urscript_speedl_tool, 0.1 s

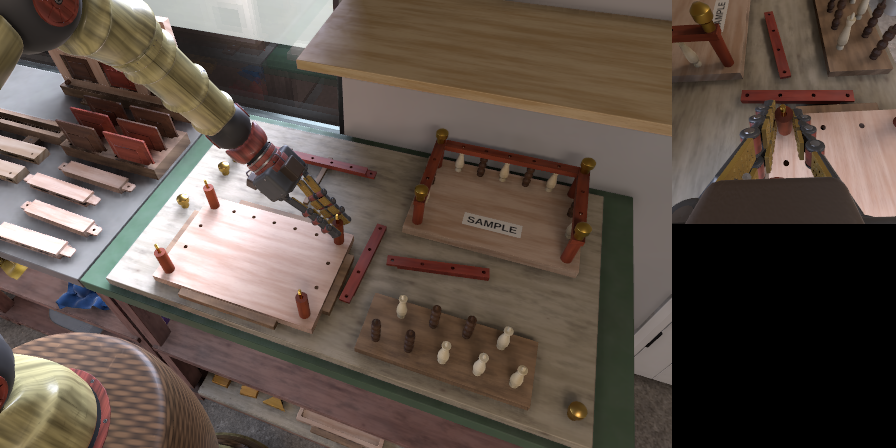R -38 725 593, 65 71 -26, -37 0 -93, 20. Camera 1623, -4 77 63, 100 5 0

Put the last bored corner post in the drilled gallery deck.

speedl(in_tool([0.000, 0.000, 0.000, 0.00, 0.00, 0.00]), a=5)
rq_move(181)
